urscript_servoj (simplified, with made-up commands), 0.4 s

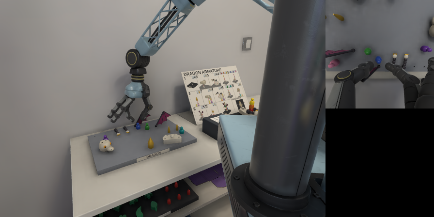R joints -26 51 32 91 -27 45 -63, 540 565 81, -6 8 -99, -63 77 10, 30, tips 0 -28 176, 30 124 157, 0 25 178, -30 125 157. Torso joints 516. Camera -233 291 409, 93 17 -34, 17 -98 -4
servoj([-0.4581, 0.8962, 0.5564, 1.5831, -0.4671, 0.7832, -1.0918])
rq_move(205)
set_thumb([0.000, -0.028, 0.176])
set_index([0.030, 0.124, 0.157])
set_middle([0.000, 0.025, 0.178])
set_ring([-0.030, 0.125, 0.157])
set_torso([0.516])

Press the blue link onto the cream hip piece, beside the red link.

servoj([-0.4703, 0.9283, 0.5401, 1.5773, -0.4803, 0.7555, -1.0850])
rq_move(208)
set_thumb([0.000, -0.027, 0.175])
set_index([0.030, 0.125, 0.157])
set_middle([0.000, 0.024, 0.178])
